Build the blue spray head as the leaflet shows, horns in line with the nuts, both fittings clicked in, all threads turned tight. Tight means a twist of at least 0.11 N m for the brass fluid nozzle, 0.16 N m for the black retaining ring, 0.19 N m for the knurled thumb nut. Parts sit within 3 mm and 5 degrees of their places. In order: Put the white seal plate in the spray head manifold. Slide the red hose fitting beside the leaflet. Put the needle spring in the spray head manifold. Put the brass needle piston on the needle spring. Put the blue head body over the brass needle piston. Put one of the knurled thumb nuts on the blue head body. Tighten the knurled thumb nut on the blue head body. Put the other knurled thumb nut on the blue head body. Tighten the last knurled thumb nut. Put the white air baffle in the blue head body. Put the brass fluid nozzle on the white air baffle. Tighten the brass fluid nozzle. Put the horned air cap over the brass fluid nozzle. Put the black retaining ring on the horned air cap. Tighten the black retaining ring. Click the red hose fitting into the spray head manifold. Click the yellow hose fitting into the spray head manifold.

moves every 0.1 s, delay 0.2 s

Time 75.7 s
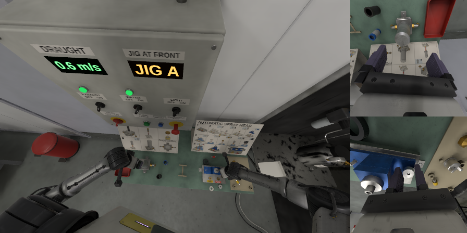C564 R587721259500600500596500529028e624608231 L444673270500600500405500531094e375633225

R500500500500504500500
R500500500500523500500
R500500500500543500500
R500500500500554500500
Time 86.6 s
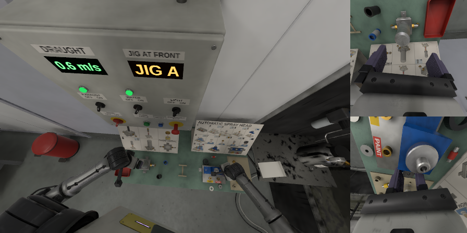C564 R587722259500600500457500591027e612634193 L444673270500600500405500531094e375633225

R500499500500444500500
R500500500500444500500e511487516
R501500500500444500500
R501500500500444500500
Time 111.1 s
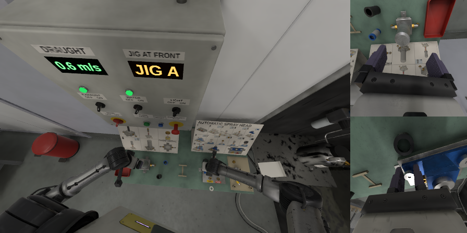C564 R558721263500600500598500479024e612621233 L444673269500600500405500531094e375633225

hold
R499501499
R499501497
R498500495
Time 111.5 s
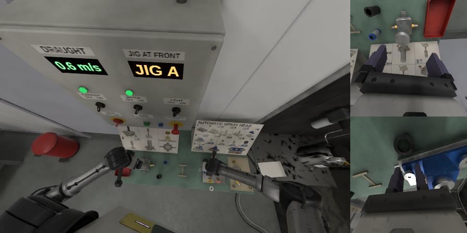C564 R558721263500600500598500479029e612621233 L444673270500600500405500531094e375633225

R499499494
R499499495
R500500497
hold
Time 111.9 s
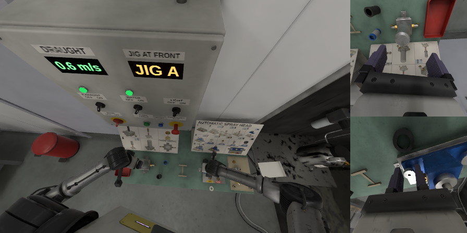C564 R558721261500600500598500479029e612622233 L444673269500600500405500531094e375633225

R500500499
R500500500500500501483
hold
hold
hold
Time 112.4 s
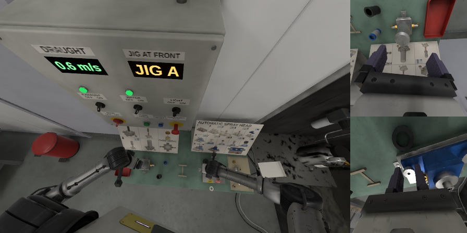C564 R558721261500600500598500479029e613622232 L444673269500600500405500531094e375633225

hold
hold
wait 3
R500501500500503500500
R499501500500521500500
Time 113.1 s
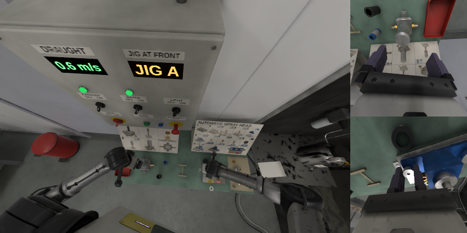C564 R558721261499600500598500479024e613622232 L444673269500600500405500531094e375633225

R499501500500541500500
R499501500500552500500
R499501500500554500500
R499501500500554500500
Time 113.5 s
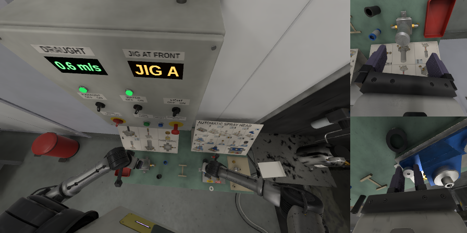C564 R558721261499600500588500452024e613624228 L444673269500600500405500531094e375633225

R499501500500554500500
R499501501500554500500
R499501501500554500500
R499501501500554500500e492512482
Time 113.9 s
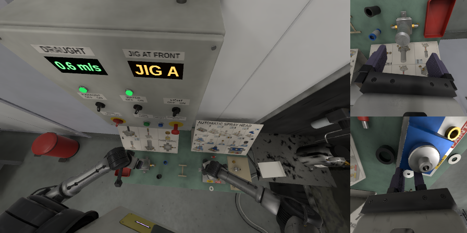C564 R558721261500600501529501404024e612630218 L444673269500600500405500531094e375633225

R499501501500554501500
R499501501500554501500
R499501501500554500500
R499501501500554500500
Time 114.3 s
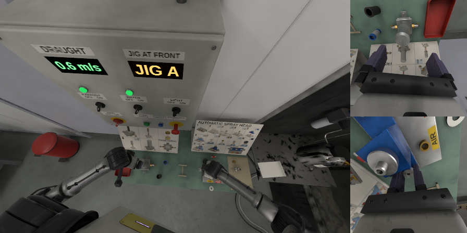C564 R554724254500600501453501412024e604638203 L440676263500600500405500532094e371636220

R499501501500554501500
R499501501500555501500
R499501501500554501500e484512483
R499501501500554501500
